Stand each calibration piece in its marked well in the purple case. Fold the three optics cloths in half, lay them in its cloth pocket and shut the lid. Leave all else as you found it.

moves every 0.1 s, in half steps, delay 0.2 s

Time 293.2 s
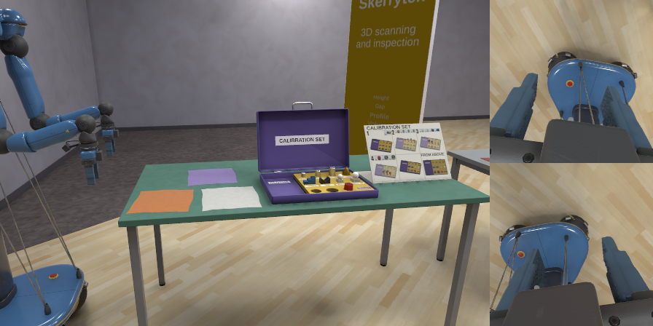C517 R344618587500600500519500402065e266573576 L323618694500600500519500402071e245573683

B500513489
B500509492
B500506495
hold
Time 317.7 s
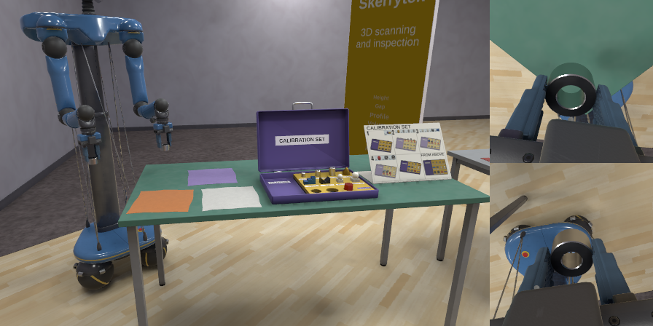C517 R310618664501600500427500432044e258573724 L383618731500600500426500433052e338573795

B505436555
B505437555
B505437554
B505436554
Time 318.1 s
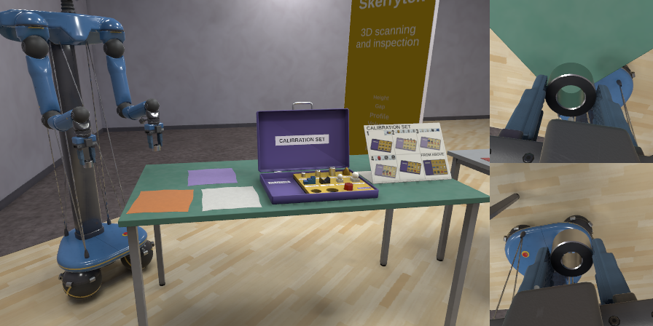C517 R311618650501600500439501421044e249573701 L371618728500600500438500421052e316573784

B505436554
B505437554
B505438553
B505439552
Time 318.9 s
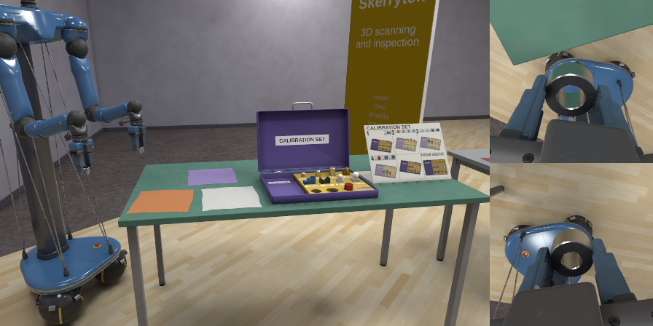C517 R319618624500600500468501405044e244573652 L351618718500600500467500405052e281573753

B504446546
B504448544
B504450542
B503452540
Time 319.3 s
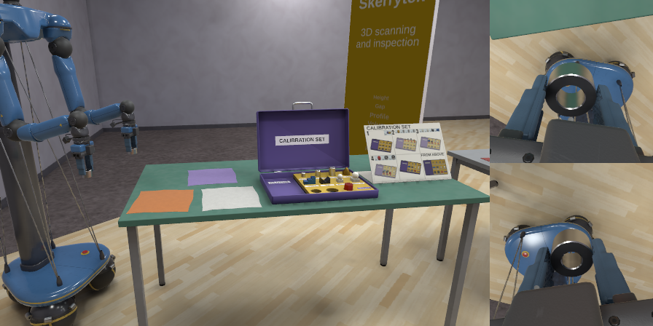C517 R325618614500600501483501402044e247573631 L343618712500600500482500402052e268573735

B503455539
B502457537
B502460534
B502463531
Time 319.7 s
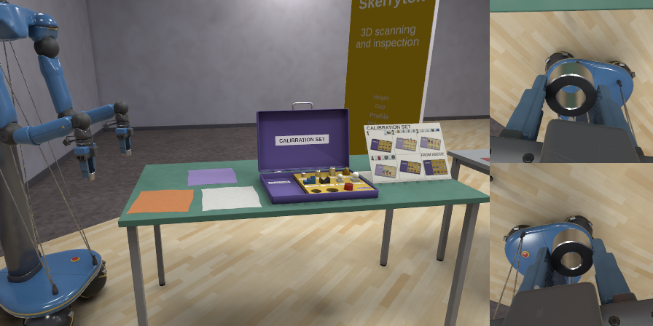C517 R332618606500600501495501400044e253573613 L337618705500600500494500400052e260573719

B502466529
B502469527
B502472524
B501475521
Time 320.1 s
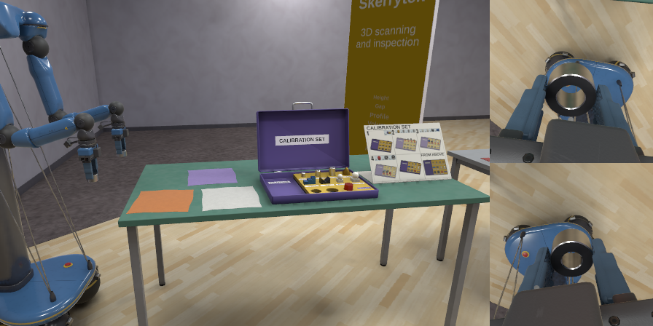C517 R338618601500600501505501400044e258573599 L333618700500600500504500400052e255573705

B500478518
B501481516
B501485513
B500489510
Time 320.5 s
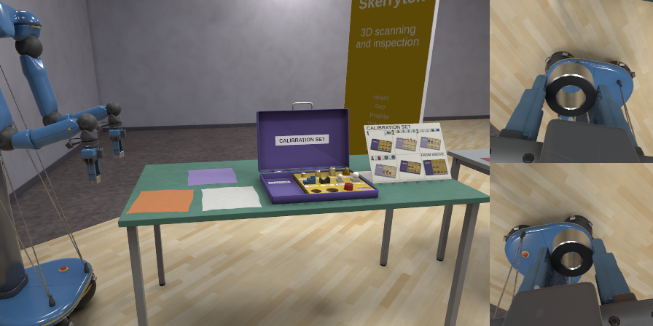C517 R342619597500600501511501401044e263573590 L331618696500600500510500400052e252573696

B500492507
B500495504
hold
B500497502
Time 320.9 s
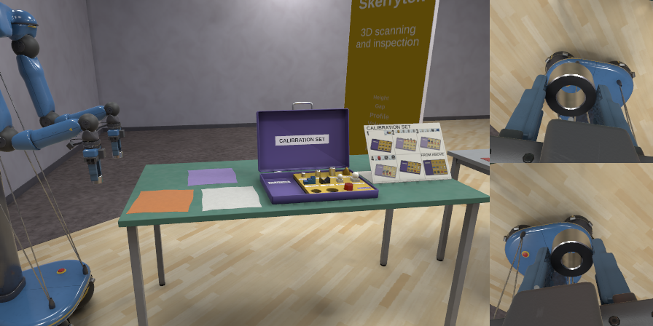C517 R344619596500600501514501401044e265573586 L330618694500600500513500401052e251573692

B500494505
B500491507
B500489510
B500485513
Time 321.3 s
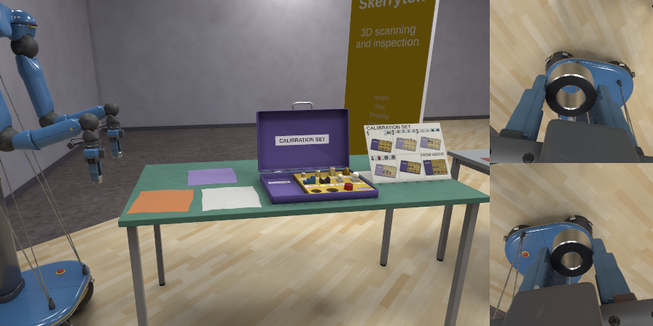C517 R344618596500600500515500401044e266573585 L330618694500600500514500401052e251573690

B500481516
B500478518
B500476521
B500473524
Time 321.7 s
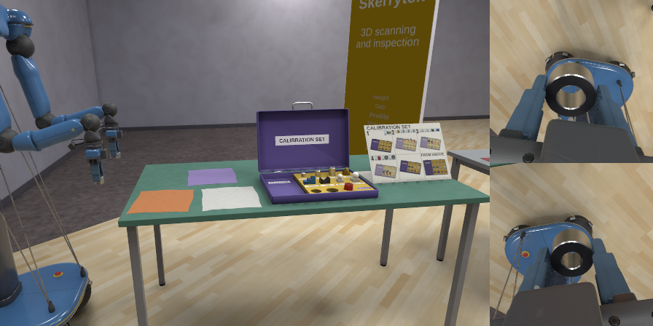C517 R347618594500600501519500402044e269573580 L328618691500600500518500402052e250573685

B500469526
B500466528
B500464531
B500461533
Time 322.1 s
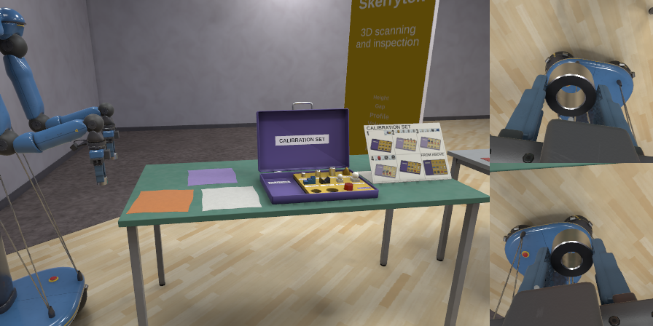C517 R351618591500600500526500404044e274573571 L325618686500600500526500403052e248573674

B500458536
B501456538
B501454539
B501452541
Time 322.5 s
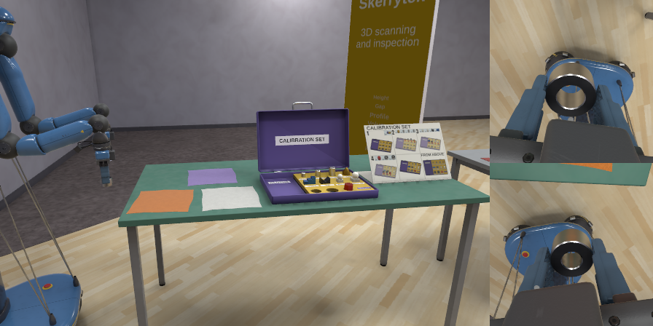C517 R358618587500600501537501407044e283573559 L322618679500600500536500407052e246573659

B501450543
B501448545
B501446546
B501444548
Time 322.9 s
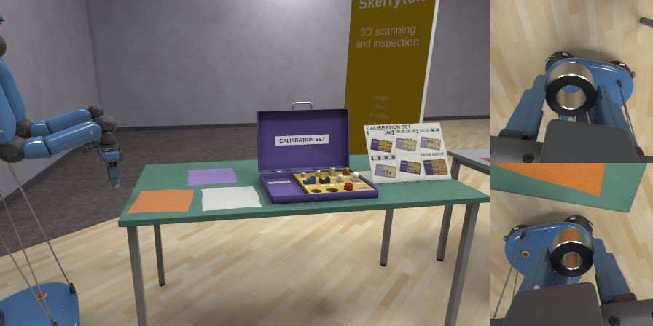C517 R367618583500600501548500412044e296573547 L319618670500600500548500412052e247573641

B501443549
B501442550
B501441551
B501440552
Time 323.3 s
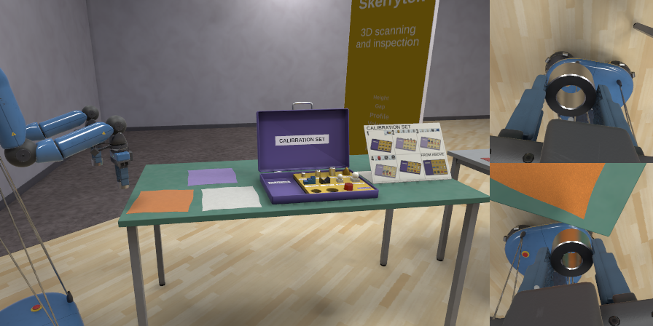C517 R378618580500600501561501421044e313573534 L318618659500600500560500420052e250573620

B502438552
B502438553
B502438554
B501438553
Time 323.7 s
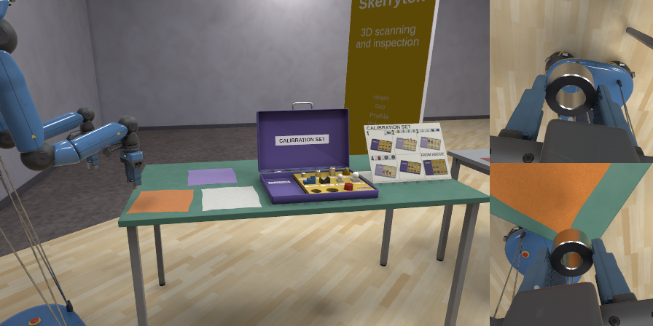C517 R390618579500600501573500432044e333573523 L318618647500600500572500431052e257573598

B501437553
B502437553
B502438554
B501439553
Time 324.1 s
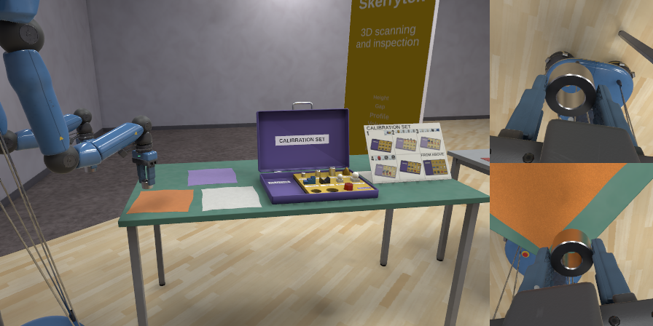C517 R402618580500600501583501445044e356573515 L320618635500600500583500444052e268573576

B501439552
B502439552
B502440551
B501441550
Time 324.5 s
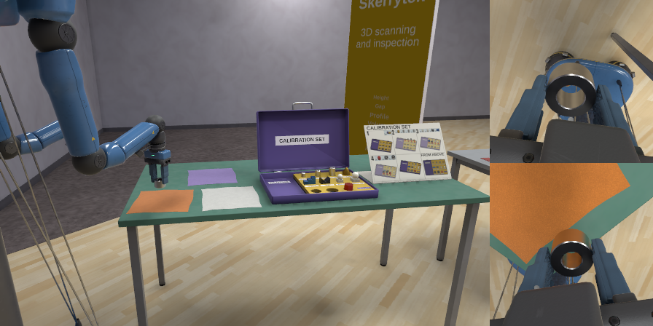C517 R414618583500600500591501459044e379573511 L324618623500600500591500458052e283573557

B501443549
B501445548
B501446546
B501447545
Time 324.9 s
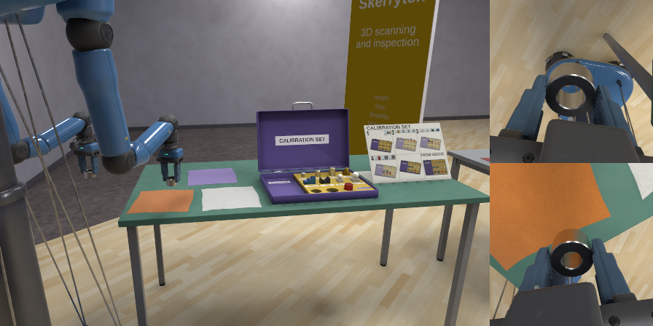C517 R425618587499600500597501474044e401573511 L330618613500600500596500473052e299573541

B501450543
B501452541
B500454540
B500456538
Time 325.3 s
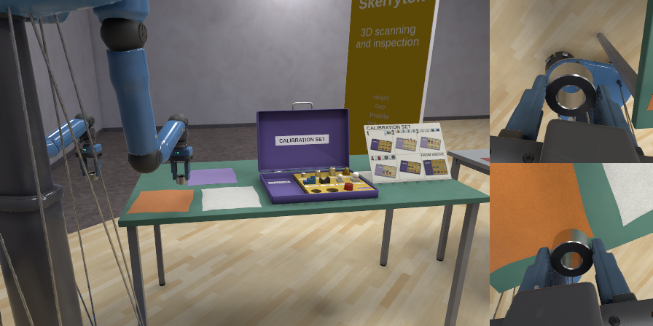C517 R434618592499600500599501487044e421573514 L336618605500600500599500487052e316573529

B500458535
B501461533
B500464532
B500467529
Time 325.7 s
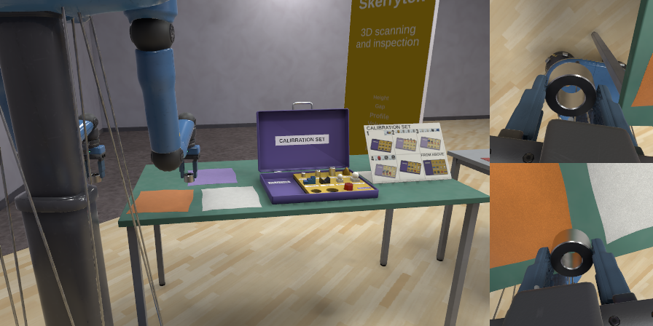C517 R441618598499600500600501499044e438573518 L342618599500600500600500498052e331573521

B500469526
B500472524
B500475521
B500478518
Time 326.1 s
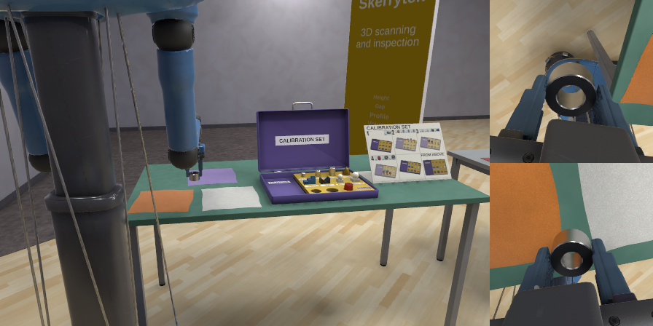C517 R445618602499600500600501508044e450573523 L346618595500600500600500507052e343573517

B500481516
B500485514
B500488510
B499491507
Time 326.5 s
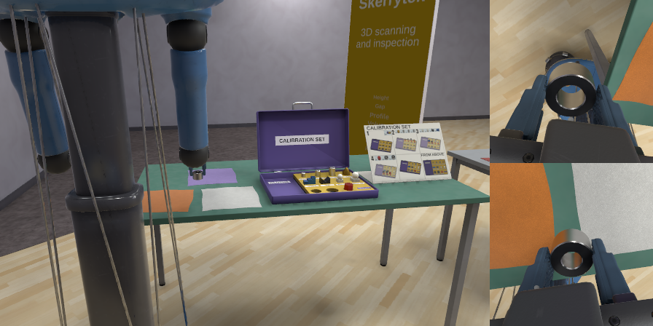C517 R448619606499600500599501513044e457573527 L350618593500600500599500512052e352573514

B500495505
B500498502
B500497500
B500494500
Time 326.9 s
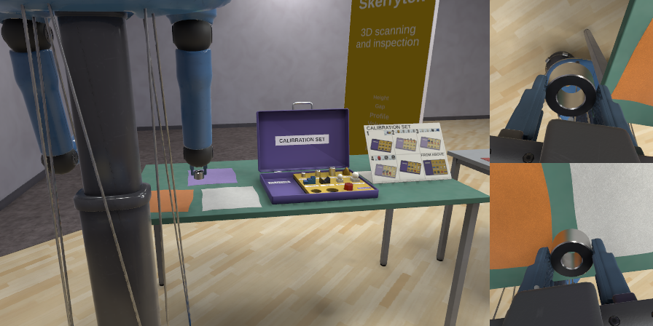C517 R449618607499600500599501515044e460573528 L351618592500600500599500514052e355573513

B501489500
B501485500
B501480500
B501475500
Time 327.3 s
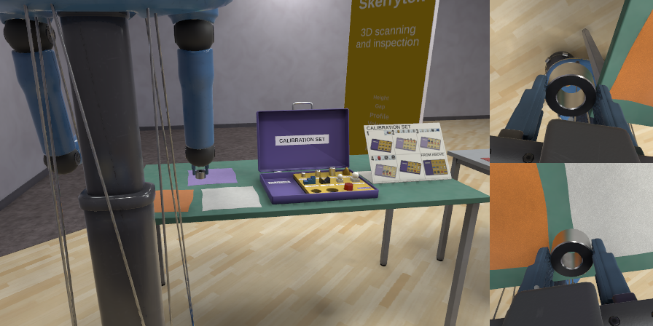C517 R452618607500600500599500515044e463573529 L354618592500600500599500514052e358573513

B501471500
B501467500
B501463500
B501460500
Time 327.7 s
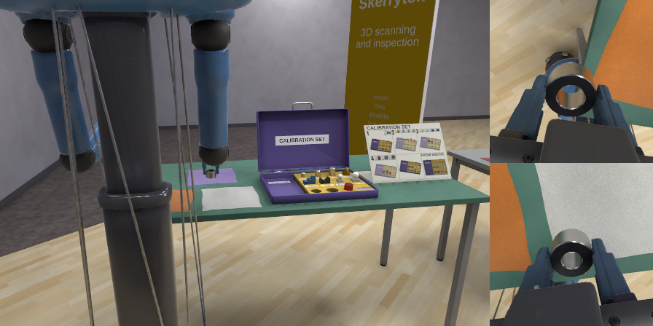C517 R463618609499600500599500515044e473573531 L365618595500600500599500514052e368573516

B502457500
B502453500
B502449500
B502447500
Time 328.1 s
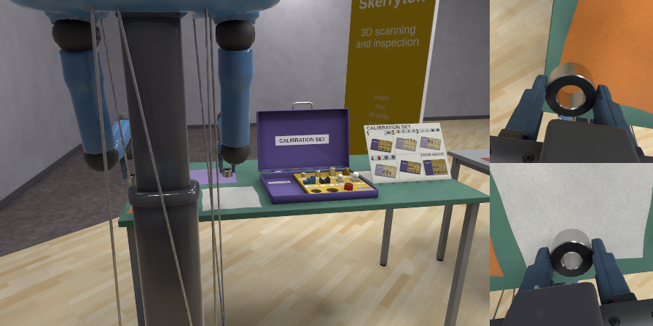C517 R482618613500600500599500515044e491573534 L384618598500600500599500514052e386573519

B502445500
B502442500
B503440501
B503439501
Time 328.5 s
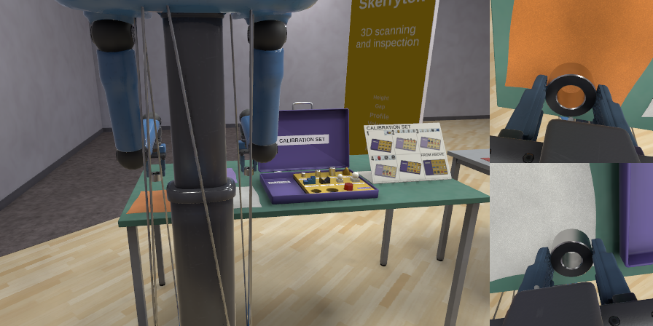C517 R506618617499600500599500515044e514573539 L408618603500600500599500514052e409573523

B502438500
B502437500
B502437500
B502436500
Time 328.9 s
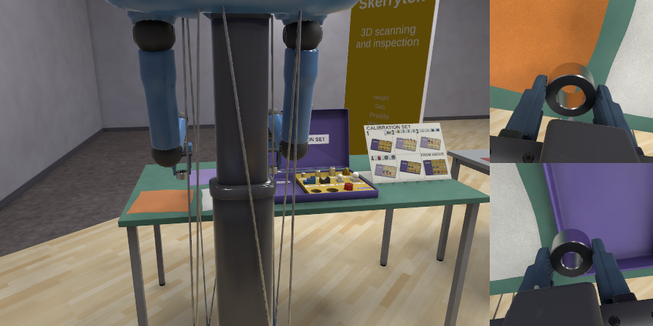C517 R533619623499600500599501515044e541573544 L435618608500600500599500514052e436573528

B503436500
B503437500
B502438500
B502439500
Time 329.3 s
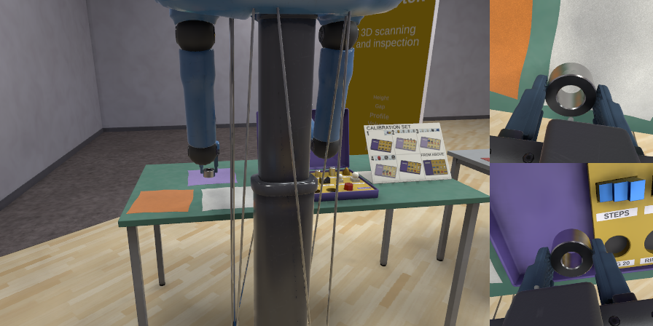C517 R561618628499600500599501515044e569573549 L463618613500600500599500515052e464573534

B503440500
B502442500
B502444500
B502447500
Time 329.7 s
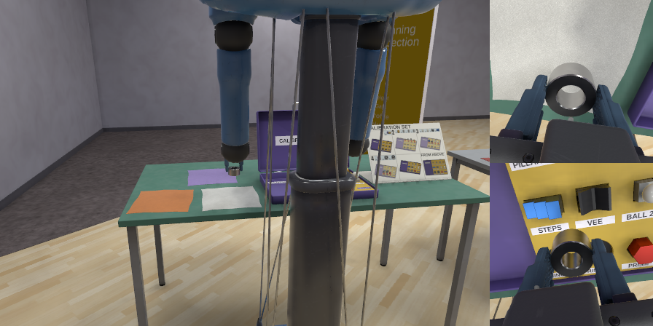C517 R587618633499600500599501515044e596573555 L489618618500600500599500515052e491573539

B502450500
B502453500
B502456500
B502459501
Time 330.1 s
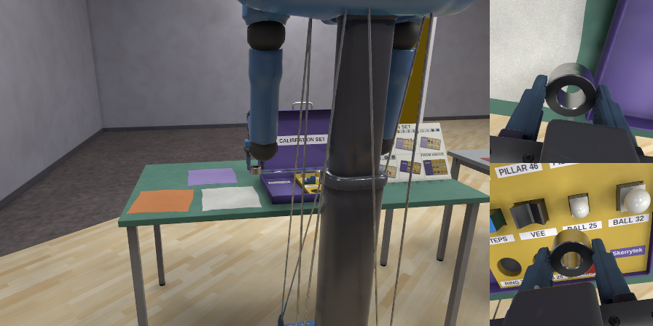C517 R611619638499600500599501515044e619573559 L513618623500600500599500514052e514573543

B501463501
B501467500
B501471499
B501476500
